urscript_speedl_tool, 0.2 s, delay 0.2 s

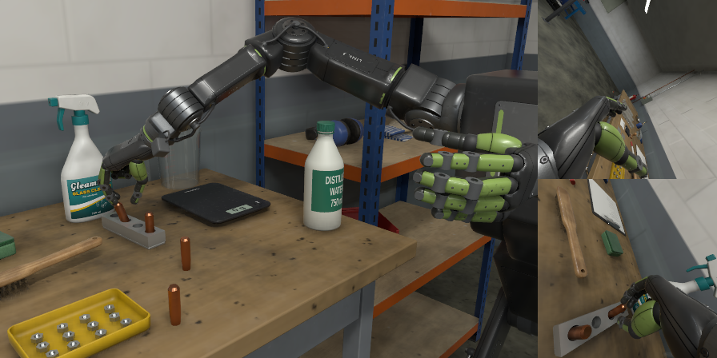R -283 333 925, -11 96 25, -99 -10 -3, 21, tips 15 29 124, 24 65 125, 6 65 125, -10 40 64, -21 39 58. L 165 126 500, -97 -15 21, 22 -5 97, 96, tips 15 12 123, 21 -106 124, 4 -106 125, -13 -107 122, -28 -104 102. Camera 414, 0 30 95, 100 0 0

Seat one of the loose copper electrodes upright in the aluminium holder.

speedl(in_tool([0.001, 0.002, -0.003, 0.00, 0.00, 0.00]), a=5) # right
rq_move(179) # right
set_thumb([0.001, -0.020, -0.002]) # right
set_index([-0.002, 0.016, 0.000]) # right
set_middle([0.000, 0.008, 0.002]) # right
set_ring([0.000, 0.000, 0.000]) # right
set_little([0.000, 0.000, 0.000]) # right
speedl(in_tool([0.000, 0.000, -0.001, 0.00, 0.00, 0.00]), a=5) # left
rq_move(0) # left
set_thumb([0.000, 0.000, 0.000]) # left
set_index([0.000, 0.000, 0.000]) # left
set_middle([0.000, 0.000, 0.000]) # left
set_ring([0.000, 0.000, 0.000]) # left
set_little([0.000, 0.000, 0.000]) # left
